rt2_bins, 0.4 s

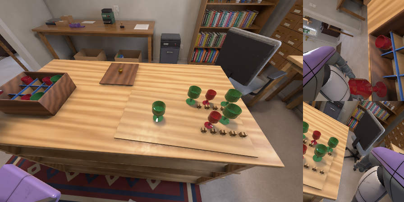R 345 -340 290, 0 0 -100, 100 0 0, 96, tips 15 -12 123, 21 106 124, 4 106 125, -13 107 122. L 282 808 186, -40 31 -86, -61 -79 0, 21, tips 15 -22 124, 15 -71 125, 6 -45 63, -11 -43 55. Base. Head 20 48. Camera 171 27 459, 63 23 -74, 34 -94 0

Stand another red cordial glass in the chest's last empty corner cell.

0 128 128 128 128 128 128 0 128 128 128 128 128 128 128 128 128 128 128 128 128 128 87 128 128 127 238 128 128 128 128 128 128 128 128 128 128 128 128 128 128 128 128 128
